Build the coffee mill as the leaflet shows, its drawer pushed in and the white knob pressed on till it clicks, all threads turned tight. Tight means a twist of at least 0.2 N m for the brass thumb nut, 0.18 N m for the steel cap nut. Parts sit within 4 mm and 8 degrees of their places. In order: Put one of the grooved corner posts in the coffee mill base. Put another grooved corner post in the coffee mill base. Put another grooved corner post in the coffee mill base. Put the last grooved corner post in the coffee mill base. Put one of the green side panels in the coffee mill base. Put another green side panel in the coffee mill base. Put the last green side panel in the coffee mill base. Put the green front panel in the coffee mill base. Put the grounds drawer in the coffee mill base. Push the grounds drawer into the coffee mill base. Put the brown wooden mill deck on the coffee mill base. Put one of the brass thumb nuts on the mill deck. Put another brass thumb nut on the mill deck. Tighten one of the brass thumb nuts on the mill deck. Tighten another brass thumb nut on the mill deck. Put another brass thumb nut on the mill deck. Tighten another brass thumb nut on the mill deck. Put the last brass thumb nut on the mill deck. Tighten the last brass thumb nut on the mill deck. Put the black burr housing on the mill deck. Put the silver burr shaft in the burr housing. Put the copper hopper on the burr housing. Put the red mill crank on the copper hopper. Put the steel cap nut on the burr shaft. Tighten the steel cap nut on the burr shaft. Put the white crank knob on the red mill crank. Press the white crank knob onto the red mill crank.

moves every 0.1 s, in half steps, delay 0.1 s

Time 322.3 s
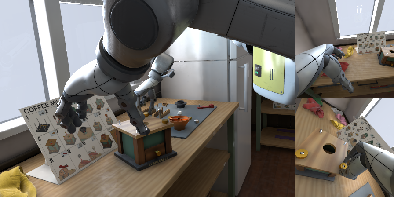C513 R493576523500600500404500471009t516532634i517568636m507547575r489544565e548472594 L483530356508586551594510468104t509510633i525388635m506387635r489387631e585516310

R504502499500592500500t500511497m500500497r500501497
R504502499502608499500t500511497m500500497r500501497e418526432
R506502501503616501500t500511497i502485495m500500497r500501498
R504500499503616501500t500511497m500500497
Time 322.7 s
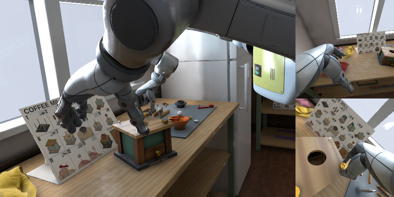C513 R493576523500600499409501541009t516532634i517568636m507548571r489545562e537477587 L483530356508586550594510468104t509510633i525388635m506387635r489387631e585516310

R504500499502614499500t500511497m500501498r500502499
R506502501502616499500t500511497m500501498e445536436
R507500500502616499500t500511497
R506500498501616497500t501512497e464524447
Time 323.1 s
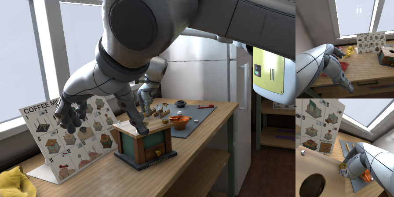C513 R493576523499600499471501596010t515532634i517568635m507548568r489547560e524485573 L483530356508586550594510468104t509510633i525388635m506387635r489387631e585516310

R506500498501616497500t501512497e474516457
R504500499502616499500t501512497e483510471
R504500499499614498500t500512497
R504500499497614499500t501512497
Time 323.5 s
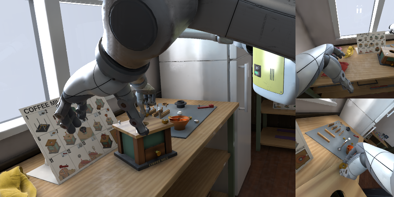C513 R493576523499600501553500584010t516532634i517568635m507549567r489547560e519488565 L483530356508586551594510468104t509510633i525388635m506387635r489387631e586516310

R504500499498616501500t501512497e509536525
R502500499500616500500t501512497
R502500499497616499500t501512497
R503500501497614499500t501512497
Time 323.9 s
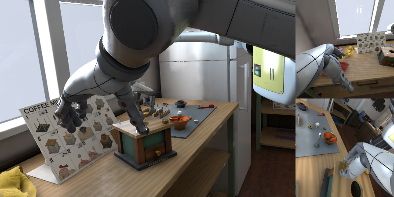C513 R494576523500600501599500514010t515531634i517567635m507548567r489547560e521494571 L483530356508586551594510468104t509510633i525388635m506387635r489387631e586516310

R503500501498614501500t501513497
R503500501498614501500t501513496
R503500501498614501500t501513496
R501500502498614501500t501514496
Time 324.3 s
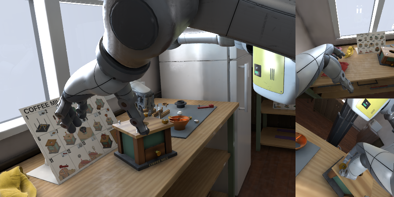C513 R494576523500600501576501435011t515531634i517567635m507548567r489547560e531498585 L483530356508586551594510468104t509510633i525388635m506387635r489387631e586516310

R501500502498614501500t501514496i502487496
R502500503498616501500t501514496
R503500505499616503500t501514496
R504500502498606504500t501513497
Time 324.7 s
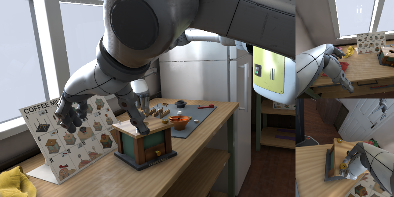C513 R493576523501600501500501400010t515531634i517567635m507548567r489547560e547495599 L483530356508586551594510468104t509510633i525388635m506387635r489387631e585516310

R506498501497566502500t501512497
Rt501513497
Rt501513497
R506500501501498502500t501513497
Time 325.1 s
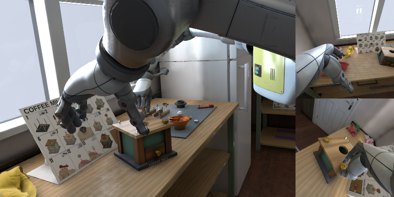C513 R493576523501600499460500408010t515531634i517567635m507548567r489547560e554489603 L483530356508586551594510468104t509510633i525388635m506387635r489387631e585516310

Rt501513497
Rt501513497
R504500502t500509497i501489497
Rt500503499i500496499
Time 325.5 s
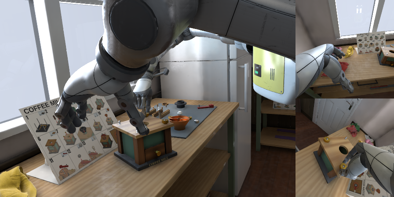C513 R493576523500600499460500408010t515532634i517568635m507548567r489547560e555489603 L483530356508586551594510468104t509510633i525388635m506387635r489387631e585516310

R501502502500496500500t500499500i501500500
R501502502500486500500i501500500
R503502501501472502500t500499500i500501500
R503500501501440502500t500499500e470528484
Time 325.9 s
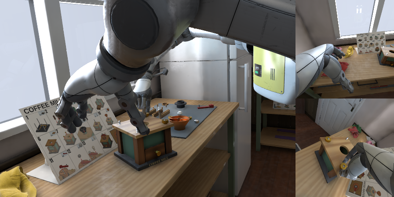C513 R493576523500600500467500406013t515530634i517569636m507548567r489547560e554490603 L483530356508586551594510468104t509510633i525388635m506387635r489387631e585516310

R501500502500408500500t500497500i500503500
R500498500500392500500t499497500i500504499
R500498500500388500500
R503498501502388499500i500503500m500499505r500498504
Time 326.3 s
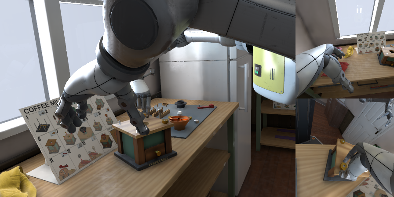C513 R493576523499600499533500406017t515527634i517573635m507548567r489547560e546497598 L483530356508586550594510468104t509510633i525388635m506387635r489387631e585516310

R502498499502388499500m500499506r500497507
R502498499503388501500m500500506r500497507e425500420
R503496501503388501500i499500500m500500507r500499506
R503496501503388501500m500500506r500500504
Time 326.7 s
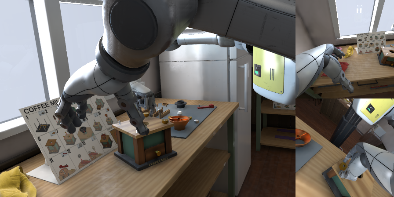C513 R493576523499600498592500461018t515527634i517575635m507548574r489544568e531500584 L483530356508586550594510468104t509510633i525388635m506387635r489387631e585516310

R501498502503388501500m500499504
R501498502506390501500m500500502
R501498502504390502500r500500501e469472446
R501498502503388501500m499500501
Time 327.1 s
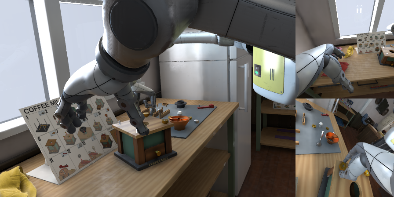C513 R494576523500600499591501541018t515527634i516575635m507547579r489544571e521497571 L483530356508586551594510468104t509510633i525388635m506387635r489387631e586516310

R502498503503388501500
R502498503502388503500m500500501
R499498503502390503500e502456492
R499498503501388502500
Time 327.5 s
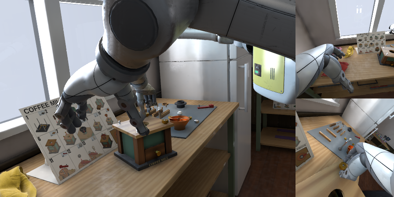C513 R494576523500600499531501595018t515527634i516575635m507547580r489544571e519490566 L483530356508586551594510468104t509510633i525388635m506387635r489387631e586516310

R501498502501388502500
R501498502498390501500
R502498503500390500500
R502498503500390500500e546462554
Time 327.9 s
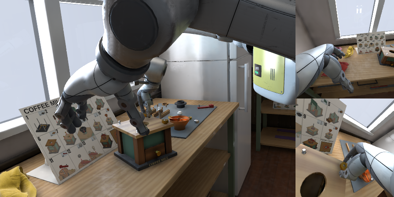C513 R493576523501600500451501587018t515527634i516575635m507547580r489544571e523481570 L483530356508586551594510468104t509510633i525388635m506387635r489387631e585516310

R502498503498390501500
R503498501498388501500
R503496501497390502500e575476573
R502496503497400502500
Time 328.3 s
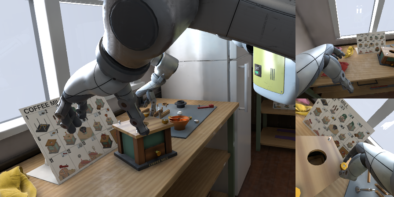C513 R494576523501600501403501523018t515527634i516575635m507547580r489544571e534474583 L483530356508586551594510468104t509510633i525388635m506387635r489387631e585516310

R502498503497414499500
R499498503497450499500
R499496503497484502500
hold
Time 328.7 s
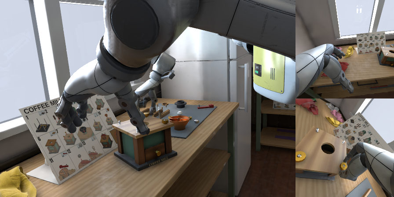C513 R493576523500600501404500473018t515527634i516575635m507547580r489544571e545470591 L483530356508586551594510468104t509510633i525388635m506387635r489387631e585516310

R503498501497500499500
hold
hold
Rt500501500i500498500
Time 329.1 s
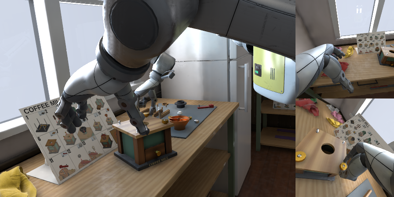C513 R493576523500600500404500472018t515527634i516575635m507547580r489544571e546470592 L483530356508586551594510468104t509510633i525388635m506387635r489387631e585516310

Rt501504500i500495500
Ri500495500
Rt500504500i500495500
Rt500503500i500495500
Rt500501500i500499500
Rt500504499i501494498m500500499r500500499
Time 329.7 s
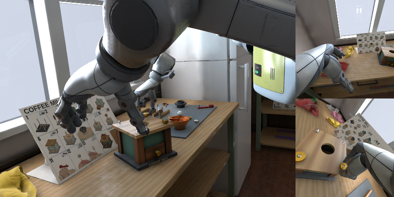C513 R493576523500600500404500472012t515531634i516570636m507547580r489544571e546470592 L483530356508586551594510468104t509510633i525388635m506387635r489387631e585516310

Rt501509498i502489497m500500497r500500497
R503500501500506500500t501513496i502485495m500500496
R503500501500536500500t501513496i502486496r500500497e477510484
R503500501500570500500t501514496i502486496m500500497r500500497
R502500499500598500500t501513497m500500497r500500497e434524448
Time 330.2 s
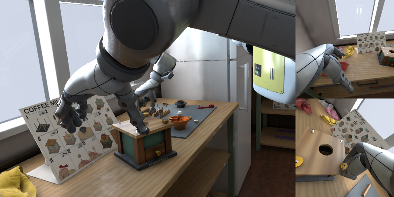C513 R493576523500600499400500490009t516532634i517568635m507547576r489544568e544471591 L483530356508586550594510468104t509510633i525388635m506387635r489387631e585516310

R502498499502610499500t501513497m500500497r500500497
R502498499503614501500t501513497m500500497r500501497
R502500499503616501500t501513496m500500497r500501497e427530419
R503500501503616501500t501514496m500500497r500501497
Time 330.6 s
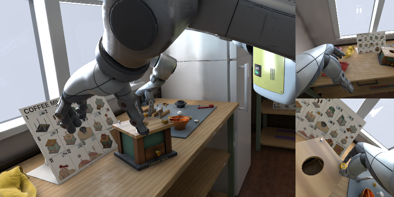C513 R493576523500600499424501565010t515532634i517568635m507547572r489544564e531477579 L483530356508586550594510468104t509510633i525388635m506387635r489387631e585516310

R502498499502616499500t501514496m500500497
R502498499502616499500t501513497m500501497r500501498
R502500499502614499500t501513497
R502500499500614500500t501513496r500501499
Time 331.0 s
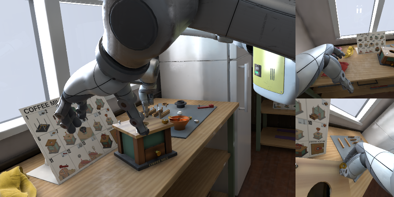C513 R493576523500600500499500600010t516533634i517569636m507548568r489546561e521484567 L483530356508586550594510468104t509510633i525388635m506387635r489387631e585516310

R503498501500616500500t501512496e489520483
R503498501500616500500t500512496
R502498499500616500500t501512497e503524512
R501498502498614501500t501512497
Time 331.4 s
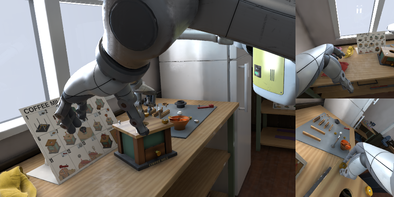C513 R493576523500600501575500566009t516533634i517569636m507548568r489546560e518490565 L483530356508586551594510468104t509510633i525388635m506387635r489387631e585517310

R501498502498614501500t501512497
R503498501498614501500t501512497
R503498501498614501500t501512496i502485495
R503500501498614501500t501512496
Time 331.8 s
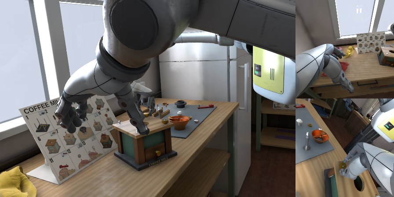C513 R493576523500600501599500486010t516532634i517569636m507548568r489546560e523496574 L483530356508586551594510468104t509510633i525388635m506387635r489387631e586516310

R503498501498614501500t501513497
R501498502498614501500t501513496
R501498502498614501500t501514496i502487496
R501498502497614502500t501514496
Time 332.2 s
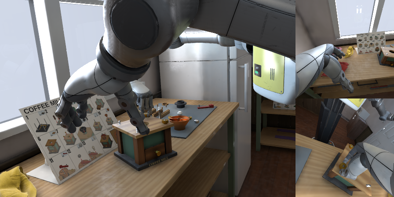C513 R493576523500600501554501416010t515532634i517568635m507548568r489546560e536498590 L483530356508586551594510468104t509510633i525388635m506387635r489387631e586516310

R501498502497614502500t501514496
R504498502498610501500t501514496
R503500501499602503500t501514496
R503498501499568503500t501514496
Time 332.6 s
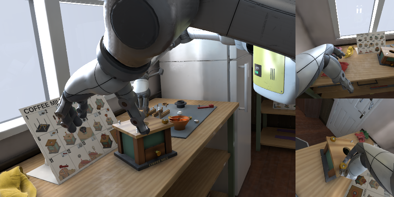C513 R493576523501600501474501403010t516532634i517568635m507548568r489546560e551492601 L483530356508586551594510468104t509510633i525388635m506387635r489387631e585516310

R503496501498526501500t501513496
Rt501514496
hold
hold
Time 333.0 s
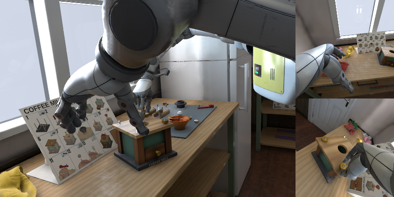C513 R493576523500600500454500411010t515532634i517568635m507548568r489546560e554487602 L483530356508586551594510468104t509510633i525388635m506387635r489387631e585516310

hold
R504498499
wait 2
R504498499t501512497i501489497
R504498499500498500500t500505499i500495499
R504498499500488500500t500499500i501500500
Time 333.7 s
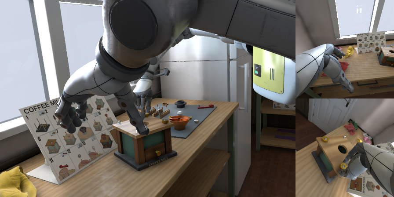C513 R493576523500600500455500411010t515531634i517568635m507548568r489546560e554487602 L483530356508586551594510468104t509510633i525388635m506387635r489387631e585516310

R504500499500472500500i501500500
R504500502500436500500i500501500
R503500501500402500500t500499500i500501500
R500500500500386500500t500498500i500502500e432538456
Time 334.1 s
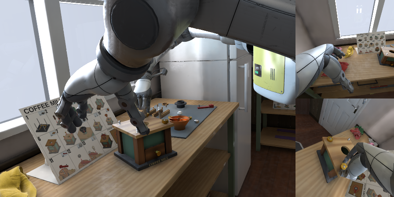C513 R494576523500600500478500402013t515530634i517570635m507548568r489546560e553492602 L483530356508586551594510468104t509510633i525388635m506387635r489387631e585516310

R500498500500382500500t499497500i500503500
R500496500500380500500t500497500
R502496499502380499500t500499500i500502500m500499504r500498504
R502498499503382501500i500502500m500498507r500497507
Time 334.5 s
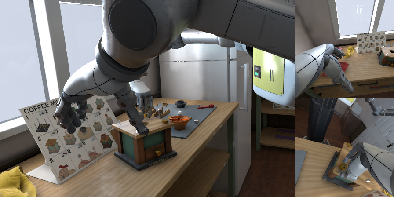C513 R494576523499600499560500420017t515527634i517573636m507548568r489546560e538499592 L483530356508586550594510468104t509510633i525388635m506387635r489387631e585517310

R503498501503382501500m500498508r500497507e429492415
R501498502503380501500i499501500m499500507r500499506
R501498502503380501500m499501505r500500504
R502502503506380501500t500499500m500500502
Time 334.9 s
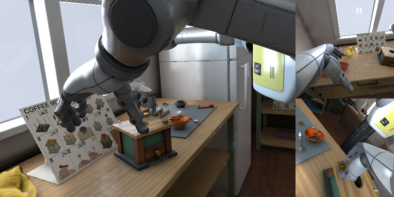C513 R494576523500600498600500496017t515527634i517575636m507546577r489543568e524498576 L483530356508586550594510468104t509510633i525388635m506387635r489387631e586515310

R499498503504382502500m500501502r500500502
R499496503504382502500e481460457
R502496503504382502500
R502496503501380502500
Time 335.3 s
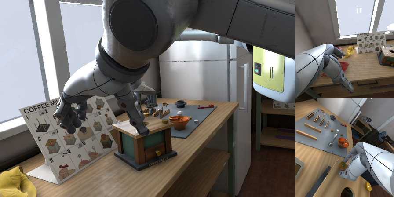C513 R494577523500600499567501574019t515526634i516575636m507547580r489543571e519492566 L483530356508586551594510468104t509510633i525388635m506387635r489387631e586516310

R499496503501380502500
R501500504501382502500
R502498503501382502500e523454523
R502498503501380502500
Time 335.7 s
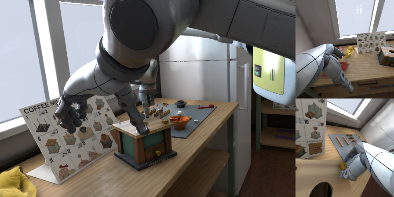C513 R494576523501600499484501599019t515526634i516575636m507547580r489543571e521483567 L483530356508586551594510468104t509510633i525388635m506387635r489387631e585516310

R501498502498382501500
R501498502498382501500
R502498503498390501500e568472573
R502496503498430501500
